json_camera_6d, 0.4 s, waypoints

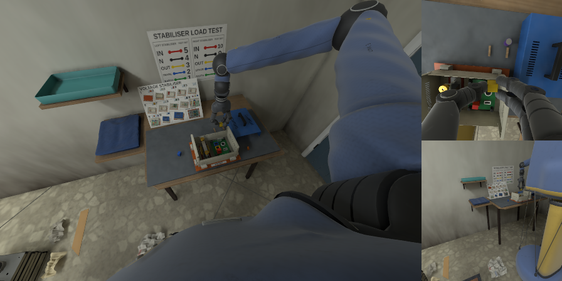R 62 -112 889, 3 59 81, 95 -27 16, 14, tips 0 -18 177, 15 18 178, -15 18 178. Base. Head -17 53. Camera 1595, 0 -60 -80
{"arm": {"position": [0.062, -0.112, 0.889], "rotation": [-0.313, -0.763, 0.566, 0.949, -0.271, 0.160], "gripper": 0.014, "thumb": [0.000, -0.018, 0.177], "index": [0.015, 0.018, 0.178], "middle": [-0.015, 0.018, 0.178]}, "base": [0.000, 0.000, 0.000], "head": [-0.298, 0.920]}

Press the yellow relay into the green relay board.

{"arm": {"position": [0.047, -0.043, 0.846], "rotation": [-0.296, -0.763, 0.574, 0.954, -0.259, 0.149], "gripper": 0.000, "thumb": [0.000, -0.002, 0.170], "index": [0.015, 0.004, 0.174], "middle": [-0.015, 0.005, 0.173]}, "base": [0.000, 0.000, 0.000], "head": [-0.300, 0.920]}
